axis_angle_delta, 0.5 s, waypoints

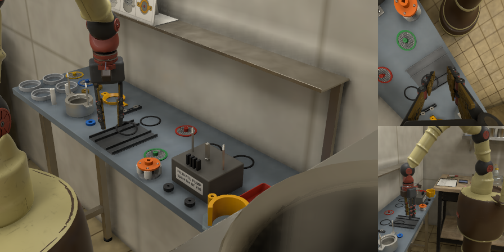R 567 117 72, -1 -1 -100, -62 78 0, 35. Camera -467 -687 748, 78 41 -48, 47 -88 0

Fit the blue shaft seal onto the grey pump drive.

position: 5.4 11.9 -3.2; rotation: 0.03 -0.03 1.00 15.1
